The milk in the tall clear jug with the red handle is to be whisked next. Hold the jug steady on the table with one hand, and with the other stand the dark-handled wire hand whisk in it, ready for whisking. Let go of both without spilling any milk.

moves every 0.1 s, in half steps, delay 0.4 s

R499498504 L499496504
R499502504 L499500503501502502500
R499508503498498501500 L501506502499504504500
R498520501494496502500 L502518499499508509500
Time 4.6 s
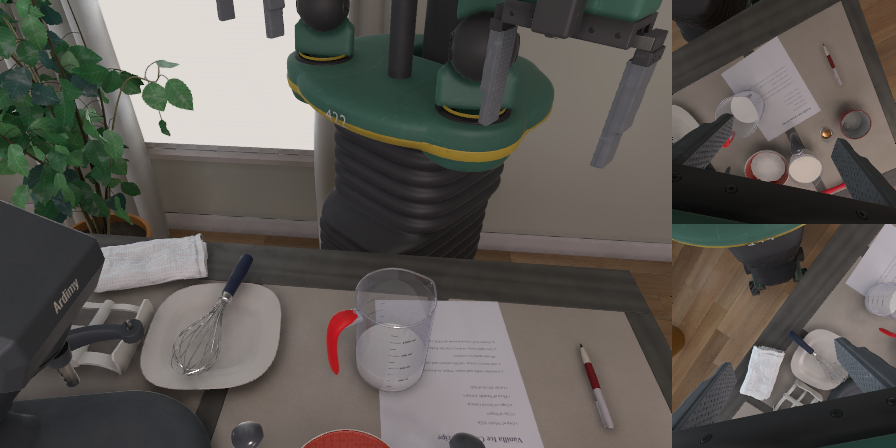C537 R474549428500600500568500427110e493486504 L556557356500600500568500427110e563486434

R497534499491492503500 L501530497498512513500
R495550498487490505500 L501544496498516520500
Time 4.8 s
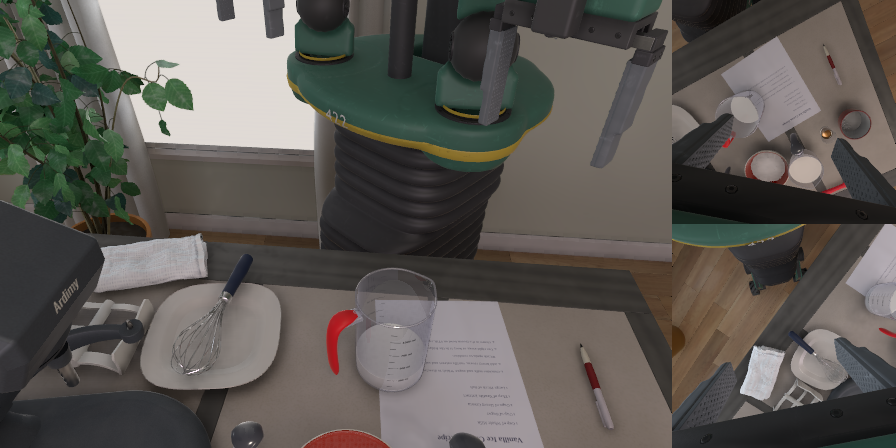C537 R474549428500600500568500427110e493486504 L556557356500600500568500427110e563486434

R492566496485488505490 L500554494498522524500
R490578495484486508500 L500560494498524526500
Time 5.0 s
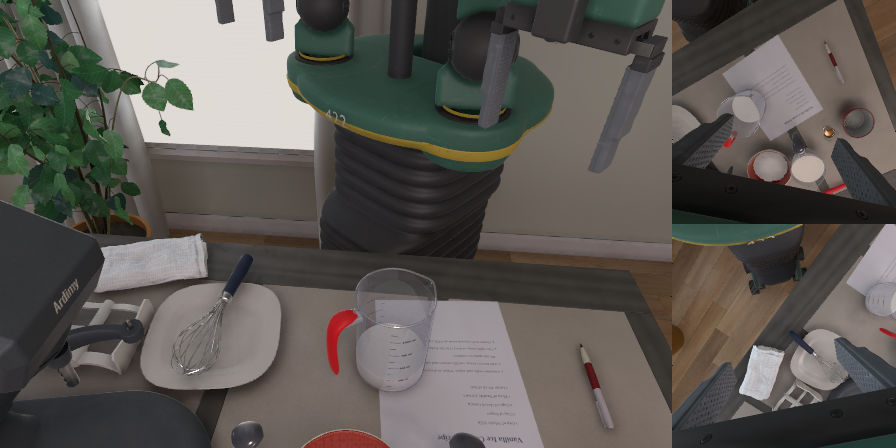C537 R473550428500600499569500427110e493486504 L556559356498600500566502425110e563486434

R489584493482484508485 L500562494497524528500
R489584493482482510500 L499564496497524528500
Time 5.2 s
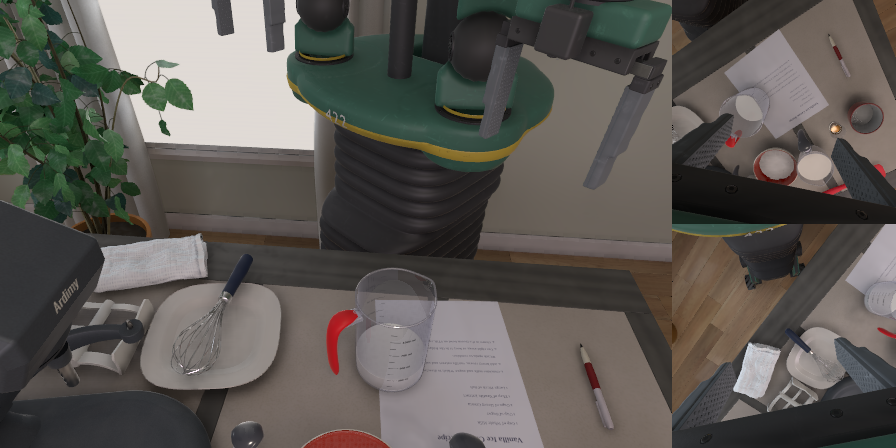C537 R473555427499600496571498430110e493486506 L556563355492600500562505422110e564486434

R488584496485482511488 L499564498495524529500
R487586498485482511500 L498566501495522529500
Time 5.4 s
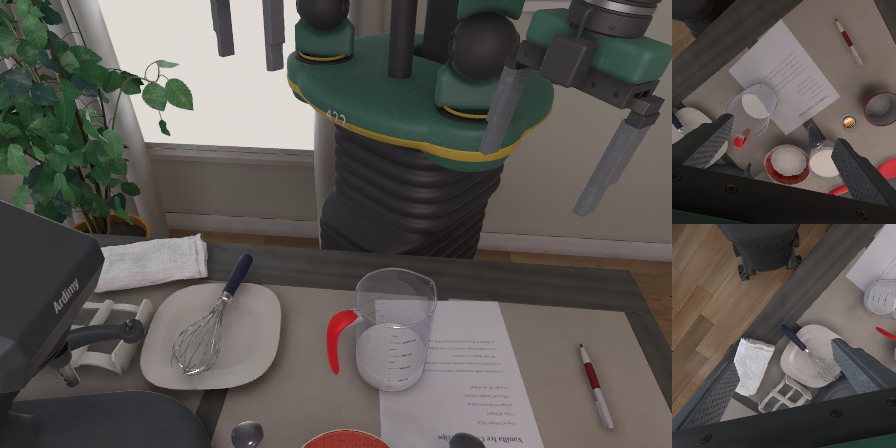C537 R472563426497599490574496433100e494485508 L556569354483599501555510417110e564486431

R487586498485482511487 L498566501493522530500
R487586498487482513500 L495568504493522530500
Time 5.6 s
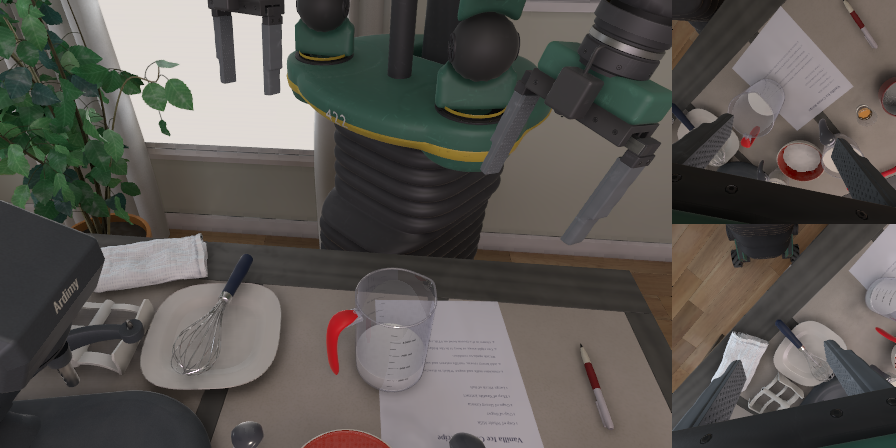C537 R471572425495598483579494438088e494485509 L556576353473596502546515412110e565487428

R487586498487482513490 L494570506491522530500
R489586498487482511500 L492570509491522530500
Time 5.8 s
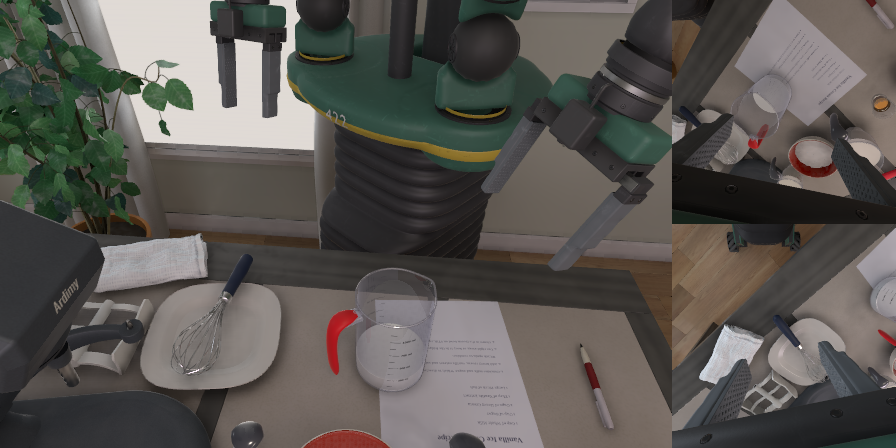C537 R470582424492597478583494444076e494485509 L556584353463593504536518409110e567489423

R488586496486482509495 L491572511489520529500
R487584494486482509500 L488574515489520529500
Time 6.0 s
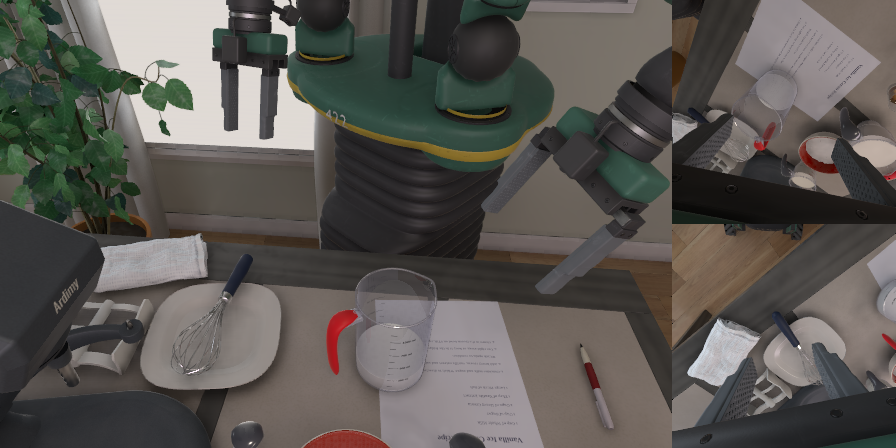C537 R468591424490596473587495450063e494485508 L555591353453588506526520406110e570491417

R485584494486482509500 L484574516487520530500
R486582490486482507500 L476572517486520528500
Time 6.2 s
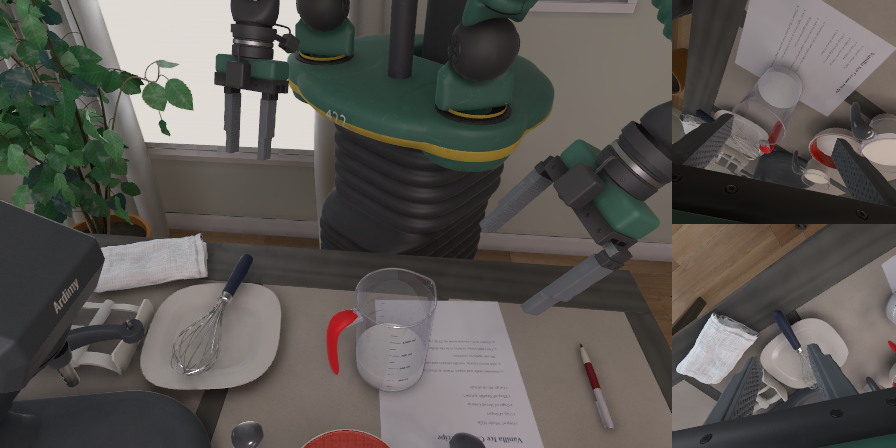C537 R467601423487594468590497456053e492486504 L555599353444582507516520403110e573495410

R489578485487484505500 L469572519486518528500
R490568482487486505500 L464562519486516526500
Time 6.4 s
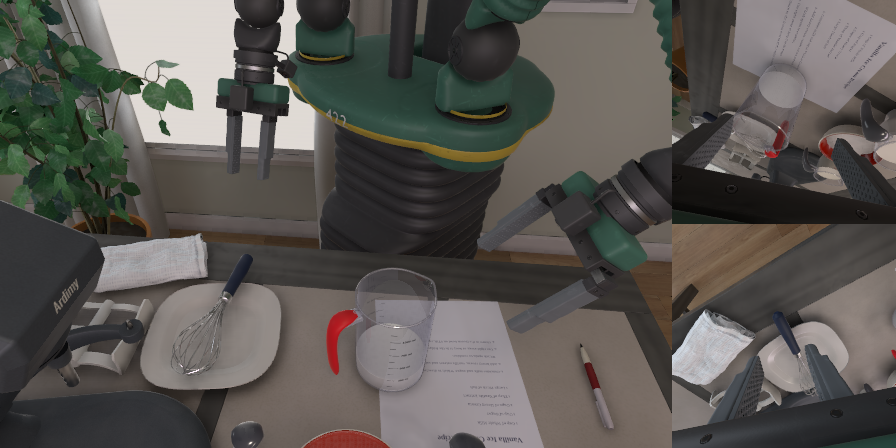C537 R466610422487592463593498462048e490488499 L554608354436576509507517402110e578500404

R492552482489490504500 L465546514488514521500
R495536485492492503500 L470530512490510514500
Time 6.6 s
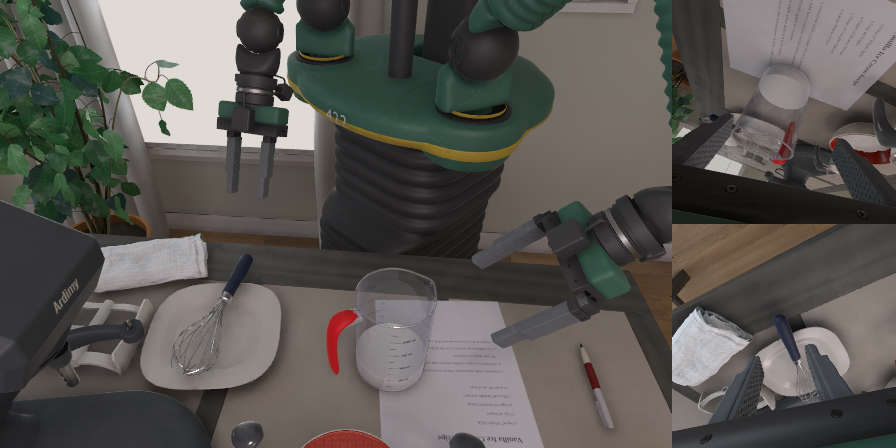C537 R464620421487589457595499469048e487491491 L552616356428569511497513401110e583506397

R497522491494494502500 L478516510492506509500
R497510497 L486504509496504506500
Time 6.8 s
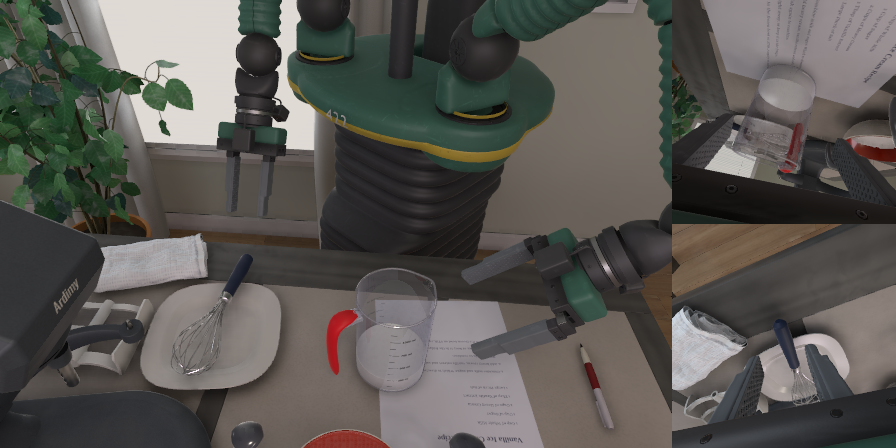C537 R463628419488587453597499475048e482495483 L548624357422562513490508401110e588514392

hold
hold
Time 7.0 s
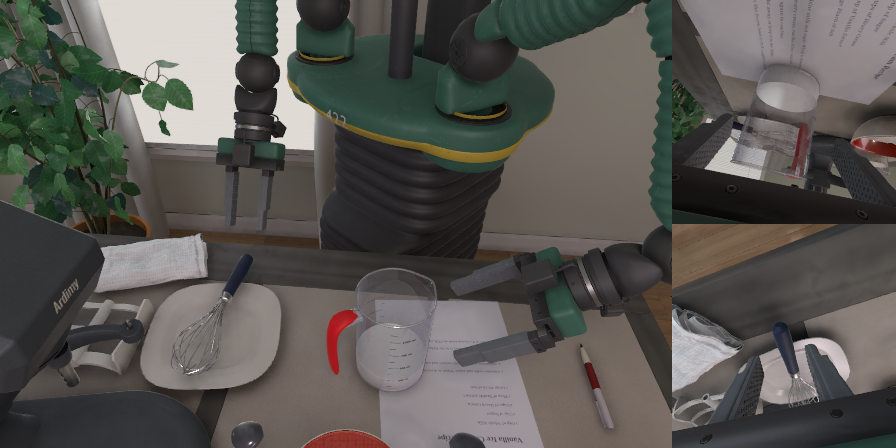C537 R463633417489585449598500478048e479500477 L544629358419557515484503401110e592521388

hold
hold
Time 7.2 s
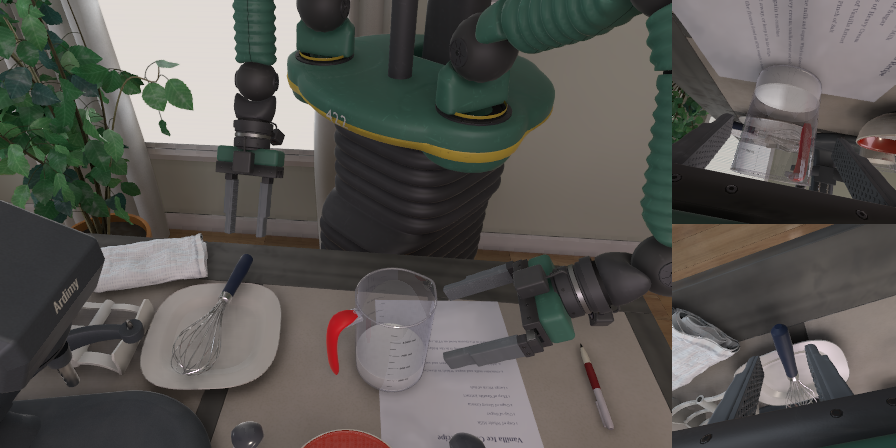C537 R462635416489585448598500480048e477503474 L542630359418554515482500402110e593524386

hold
hold
R499494504 L501494504
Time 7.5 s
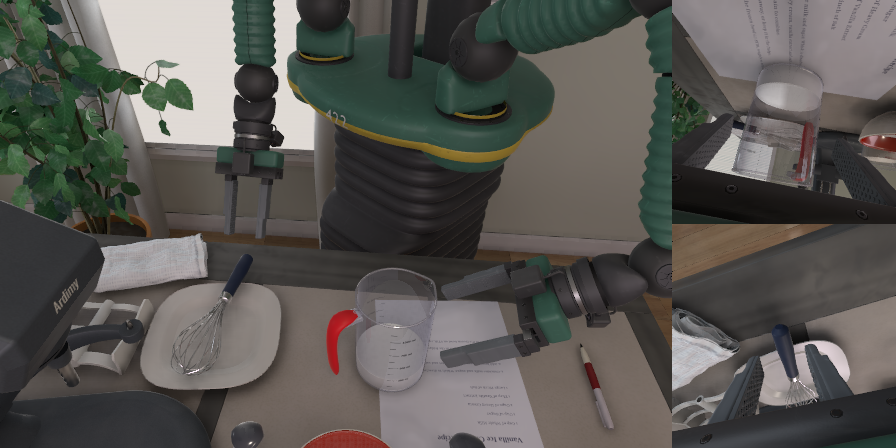C537 R462636416489584447598500480048e476503474 L542630359417554515482500402110e593524386

hold
L500494506
L499496504
hold
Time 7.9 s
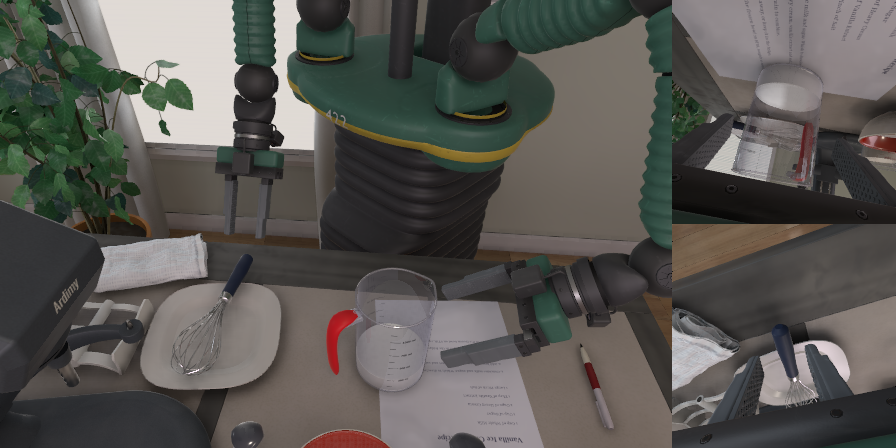C537 R462636416489584447598500480048e477503474 L542630359417554515482500402110e593524386

hold
R500504500 L495502504
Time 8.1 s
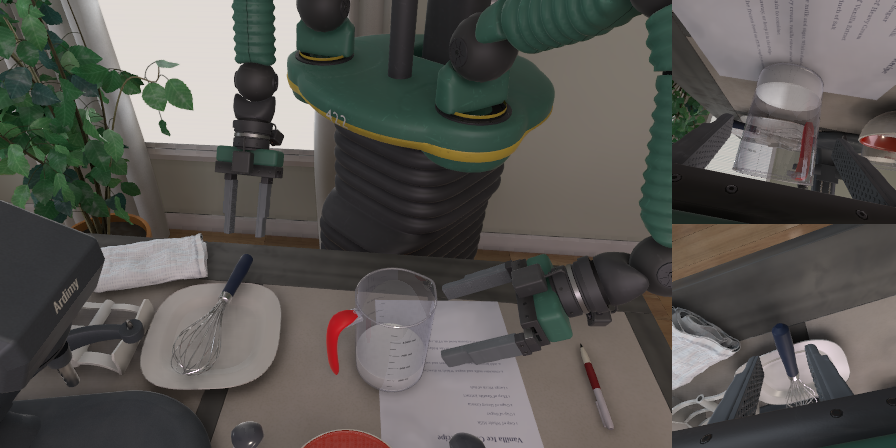C537 R462635416489584447598500480048e477503474 L542630359417554515482500402110e593524386

R499510496 L489508504
R496524489 L477516506
R495536480 L467524507501500497500
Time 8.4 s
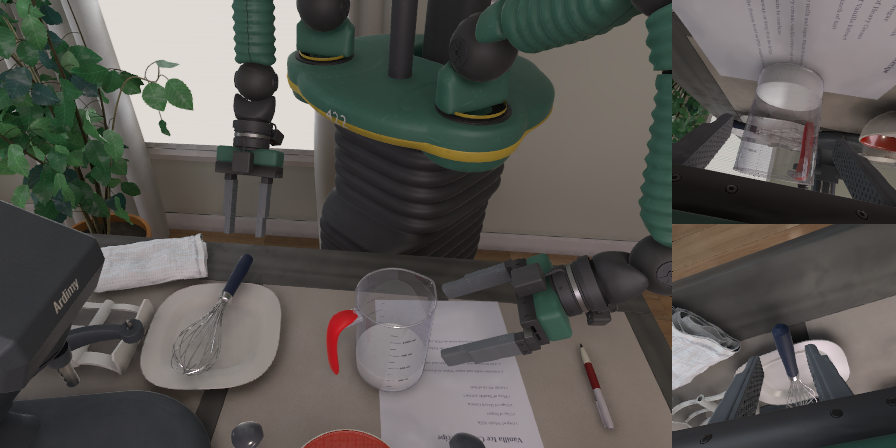C537 R462635416489584447598500480048e477503474 L542630359417554515482500402110e593524386

R494542475 L458528508
R494542475 L458528508
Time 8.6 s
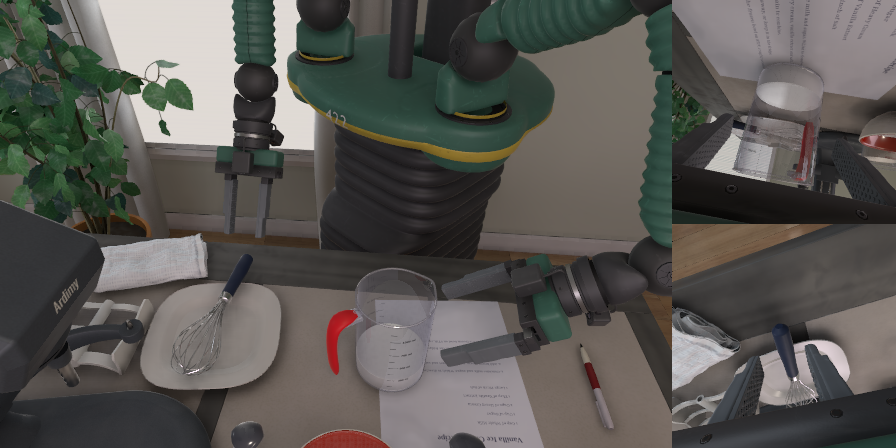C537 R462636416489584447598500480048e476503474 L541630359417554515482500402110e593524386

R495534479 L465522510
R497526484498502501493 L472516510
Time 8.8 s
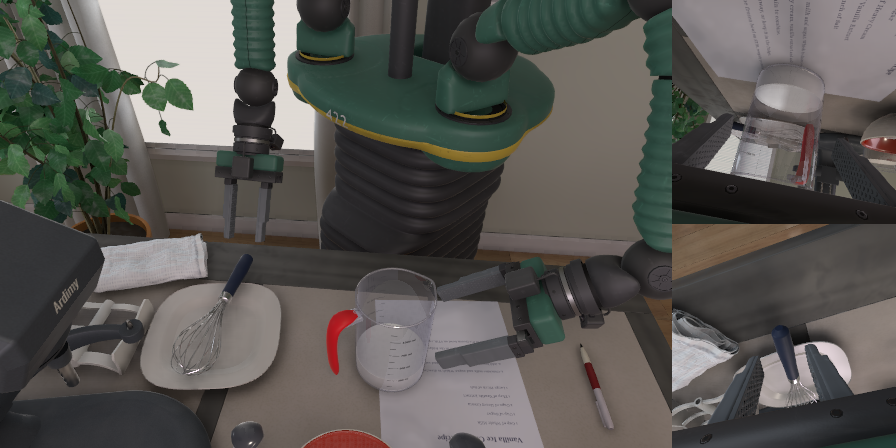C537 R462638415489584448598500480048e476506471 L539632360417554515482500402110e593525385

R497518491 L480508509
R499512496500500500500 L487506506
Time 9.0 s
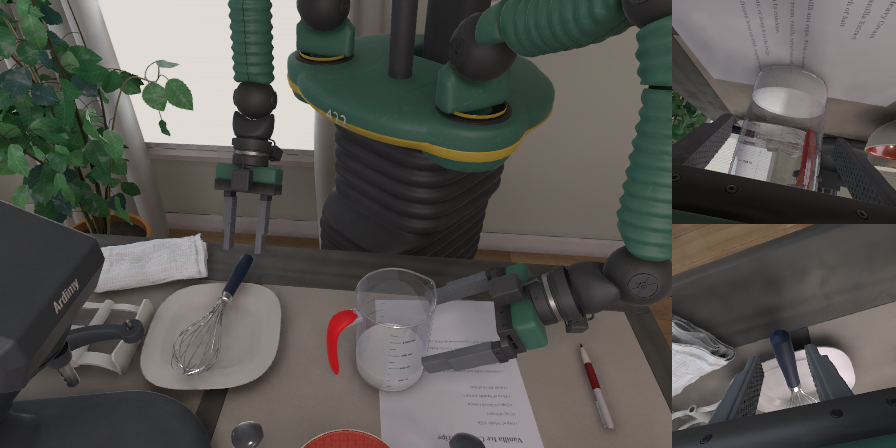C537 R461643411489584448598500480048e475510467 L535636360418555516482501402110e591527383

R499504498 L493502504
hold
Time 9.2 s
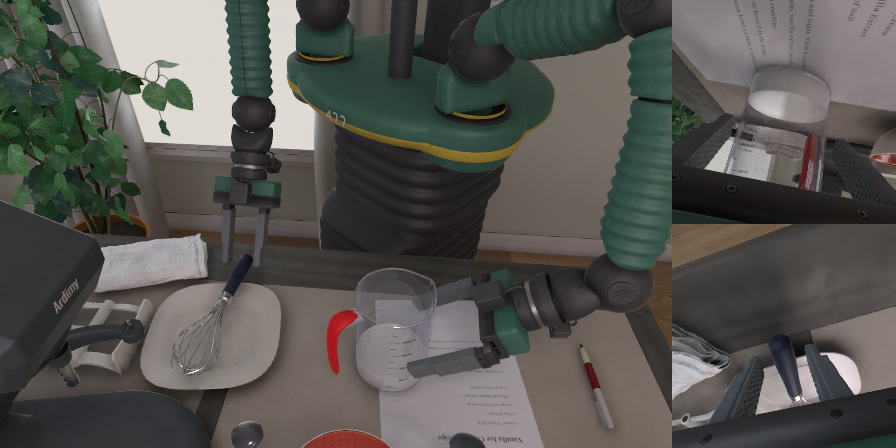C537 R461648409489585448598500480048e474514464 L531639361418555516482501402110e590529382

hold
R501496504500500500460 L501496502498498501488
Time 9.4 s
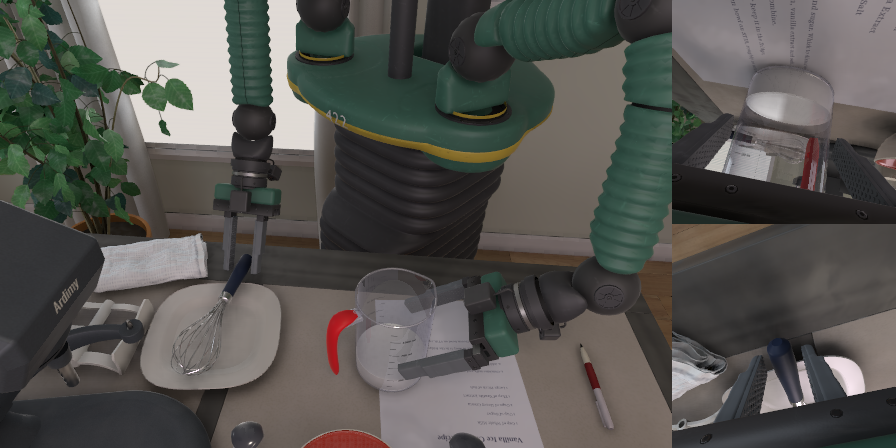C537 R460650407489584447598500479041e474517462 L528640361418555516481501402110e590530381

hold
L501496502500500500500
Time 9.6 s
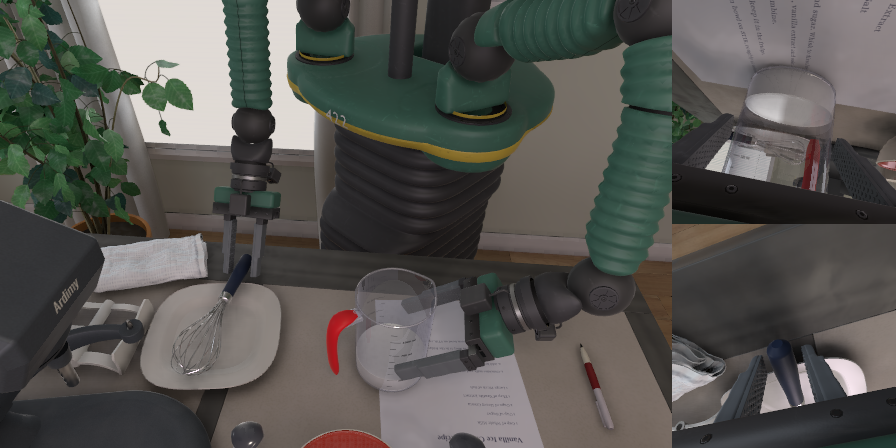C537 R460651407489584447598500479041e473517461 L528641362418555516482501402110e590531381

hold
R499496503
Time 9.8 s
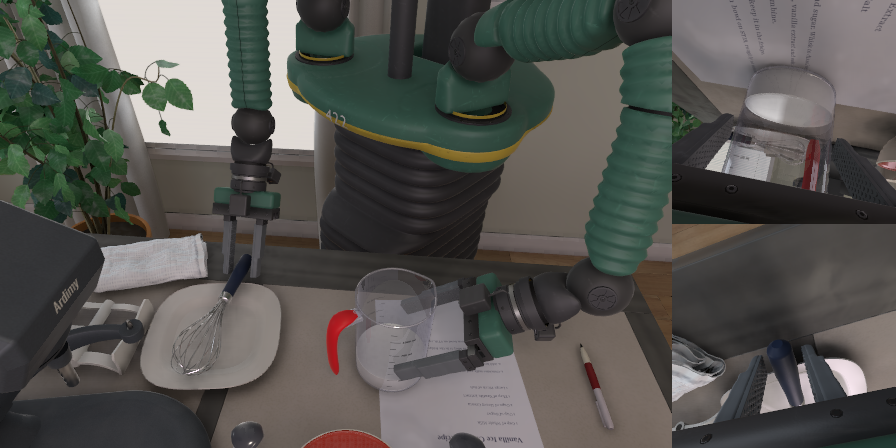C537 R460651407489584447598500479041e473517461 L527641362418555516482501402110e590531381

R501488504
R504474505 L501496504500500500504
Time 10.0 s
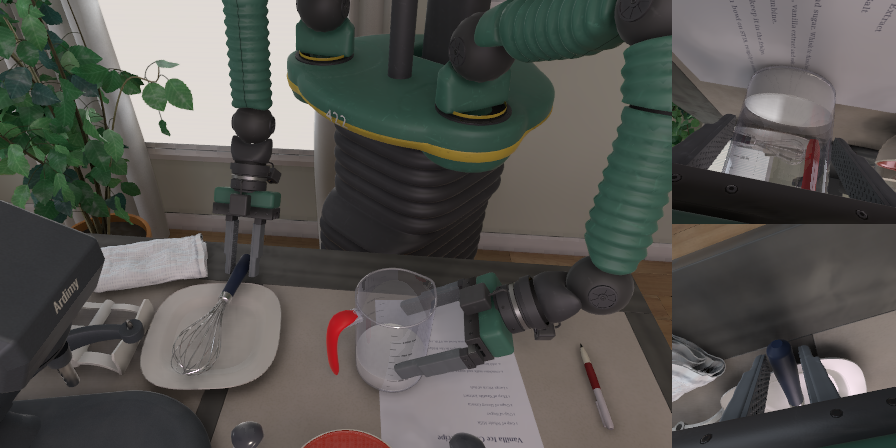C537 R460651407489584448598500479027e473517461 L527641362418555515482500402105e590531381

R510454509501502497500
R514434510504506492500
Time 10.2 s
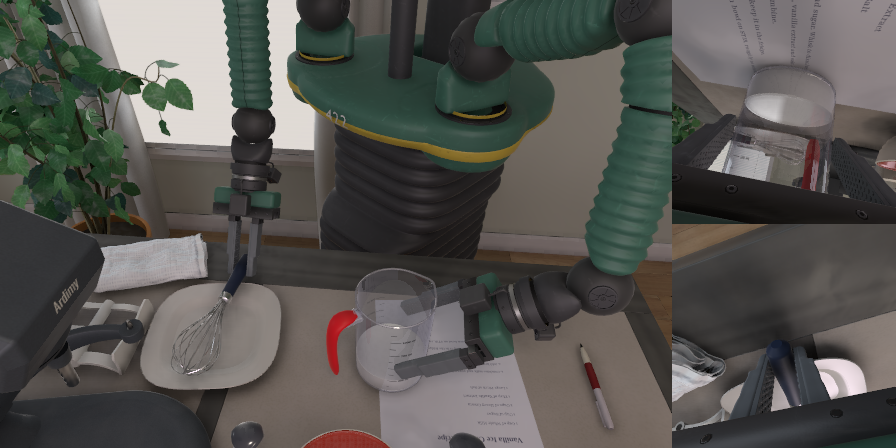C537 R460651407489584448598500479024e473517461 L527641362418555515482500402105e590531381

R523416511509510484500
R530404509513514477500
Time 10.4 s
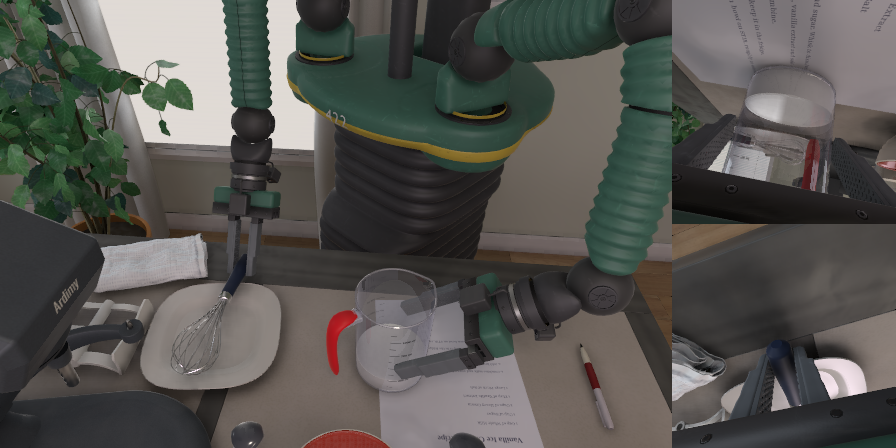C537 R460650407489585448598500479024e474517461 L527641362418555515482500402105e590531381

R536398507514516472500 L499496503
R539396502516518471500
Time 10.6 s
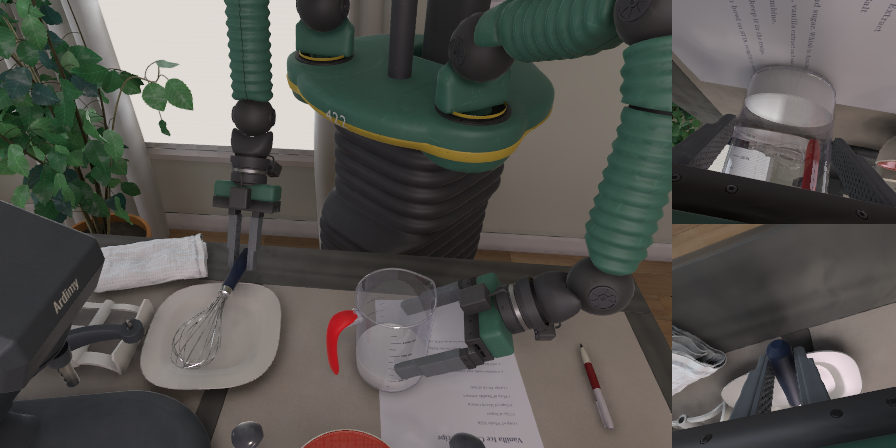C537 R461646407489585448598499479024e475513464 L527641362418555515482500402105e590531381

R542398494518518471500
R547400488517518469500
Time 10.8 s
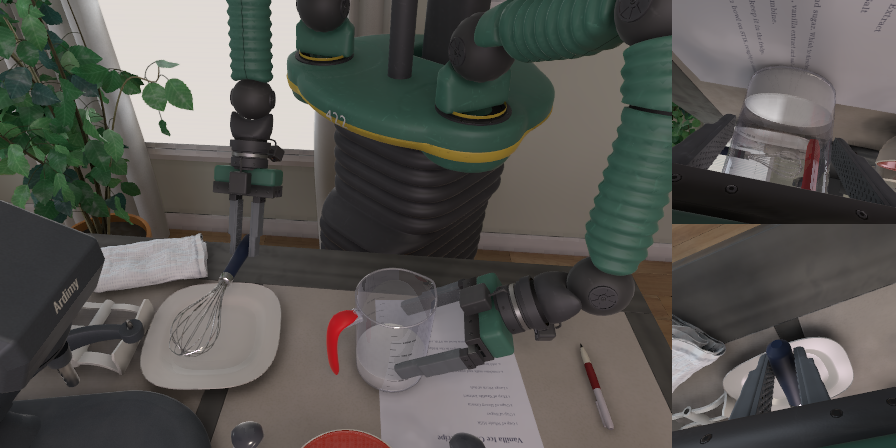C537 R463638408492587451597495475024e475506471 L528641362418555515482500402105e590531381

R552402484515518470500
R554402479515518470500
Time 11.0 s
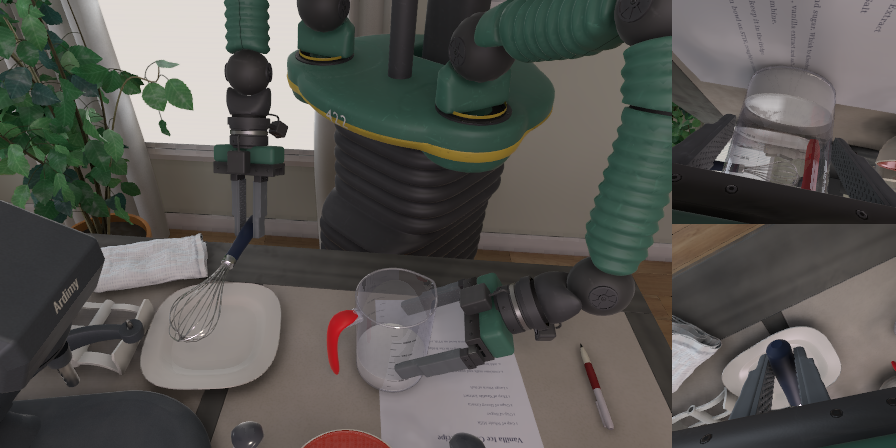C537 R467627409498590456594487469024e474500480 L528641362418555515482500402105e590531381

R556406477515518470500
R555410475515518470500
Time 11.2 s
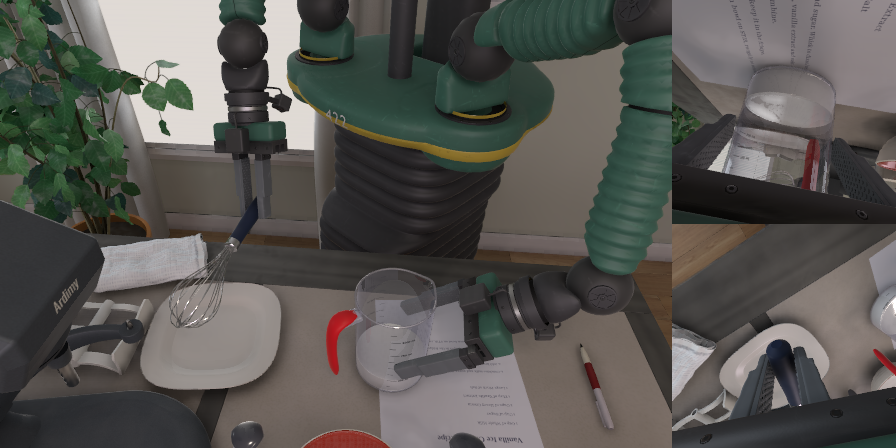C537 R471617408504593462590481461024e473496487 L527641362418555515482500402105e590531381

R558416472515518470500
R558420472517518469500
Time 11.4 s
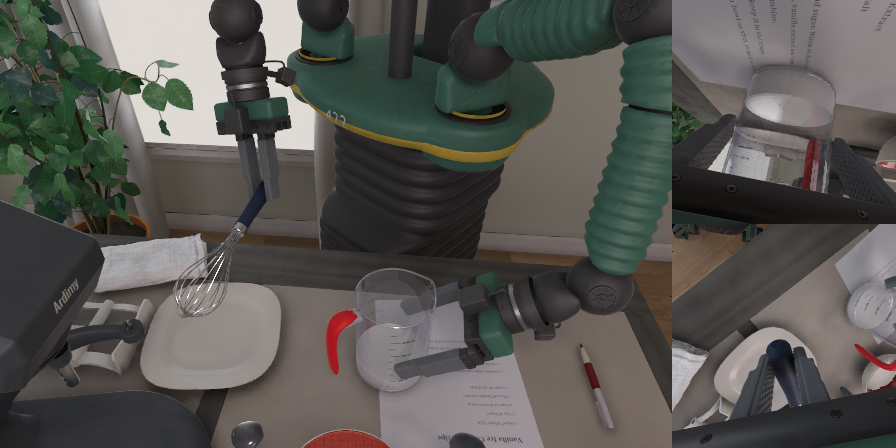C537 R477607407511594468585474454024e474494491 L527641362418555515482500402105e590531381

R557424470517518469500
R557428468515518470500
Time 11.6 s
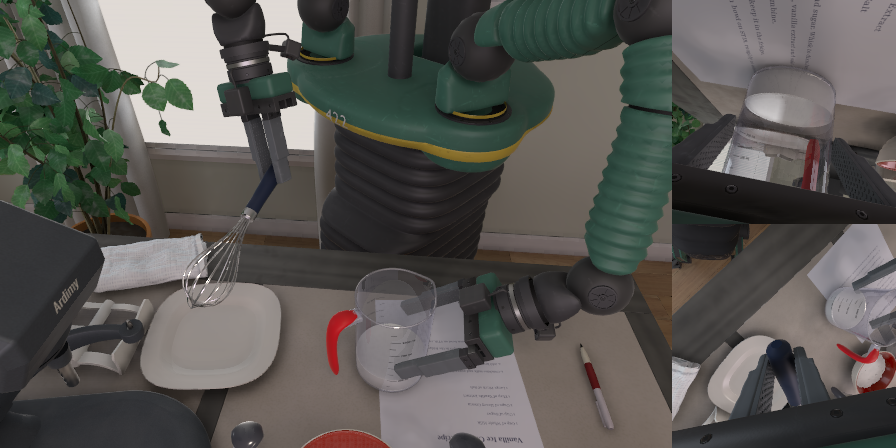C537 R482597404519594472578468446024e475493491 L527641362418555515482500402105e590531381

R559432467513518470500
R559438467515518470500
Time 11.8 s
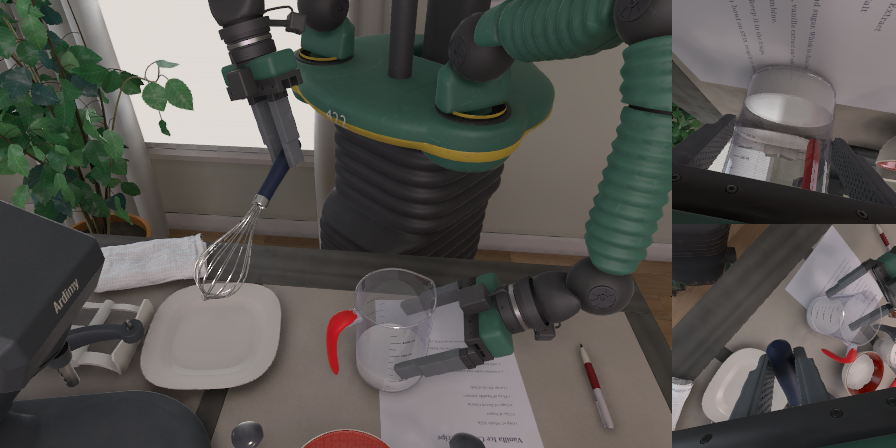C537 R488588401528593476571464439024e476494490 L527641362418555515482500402105e590531381

R556444466516518471500
R554450467516518471500
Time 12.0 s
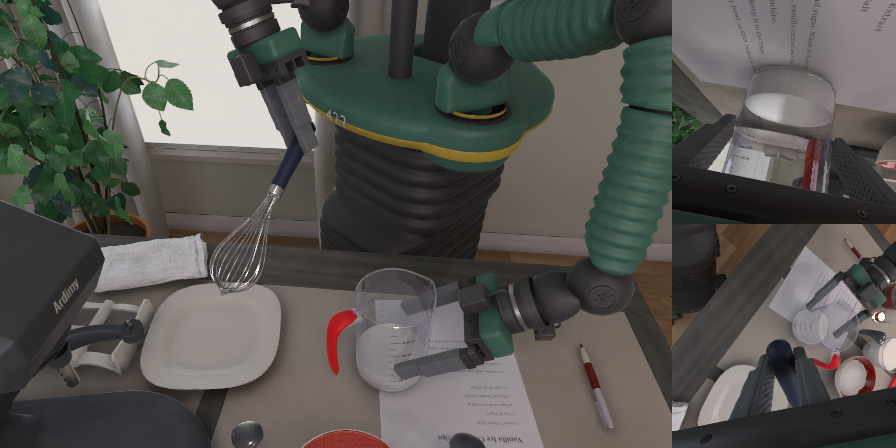C537 R494580398536591480562461432024e475496487 L527641362418555515482500402105e590531381

R554456467515518470500
R555460469515520470500
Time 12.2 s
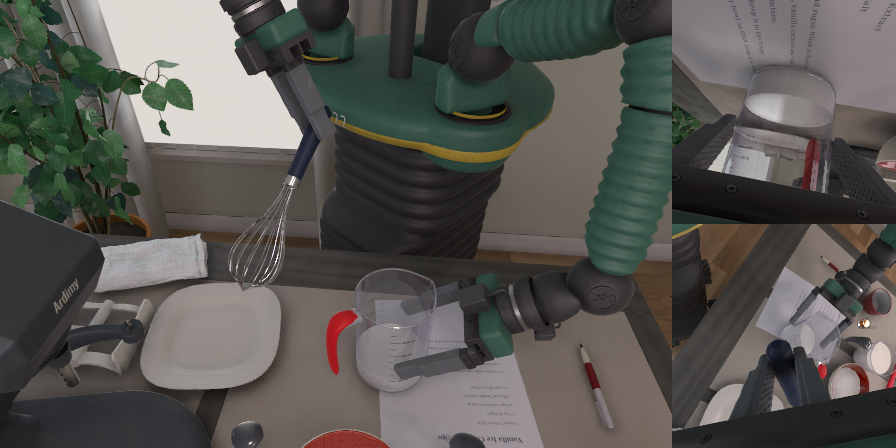C537 R501573394545588483553458426024e474498483 L527641362418555515482500402105e590531381

R551466470514520472500
R549472471514518472500
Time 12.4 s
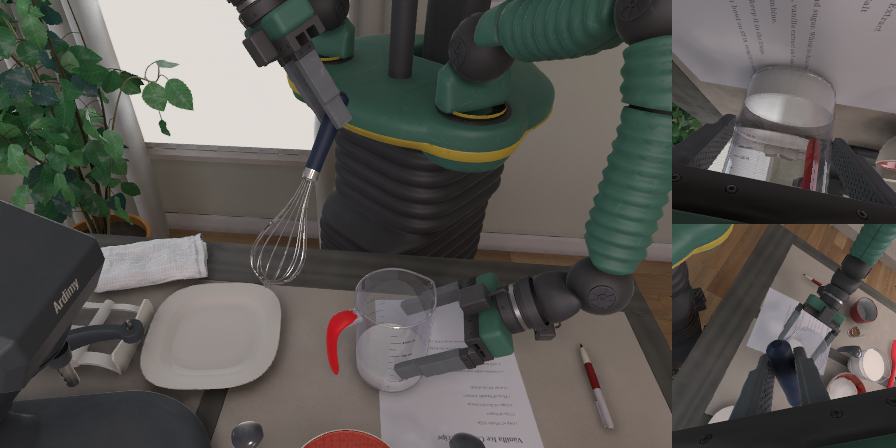C537 R507568390553584485543458420024e474501478 L527641362418555515482500402105e590531381

R548478473515518470500
R545484476516518471500
